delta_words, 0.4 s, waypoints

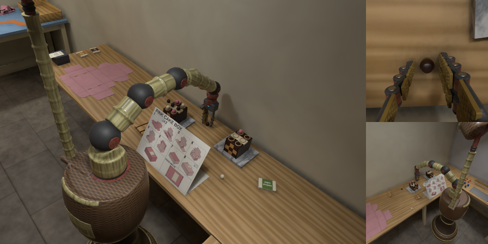R 251 1195 1402, 0 100 0, -68 0 73, 41. Base. Camera 1222, 4 65 76, 100 -7 0

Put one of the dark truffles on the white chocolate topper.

R away 1 close 20 B500500500
